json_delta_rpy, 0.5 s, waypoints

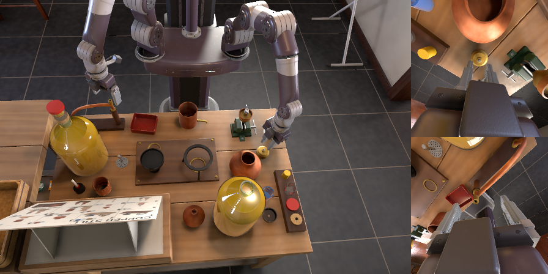R 298 -353 904, 0 0 -100, -57 -82 0, 94. L 487 280 799, 4 -11 -99, -87 -49 2, 30. Base. Camera 1039 -84 1813, -50 9 -86, 9 99 6

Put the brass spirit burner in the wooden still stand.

{"right": {"position": {"x": 0.5, "y": 0.1, "z": -0.3}, "rotation": {"roll": 0.1, "pitch": 0.1, "yaw": 0.5}}, "left": {"position": {"x": 0.0, "y": 0.0, "z": -12.0}, "rotation": {"roll": -0.6, "pitch": -1.4, "yaw": -11.7}}}
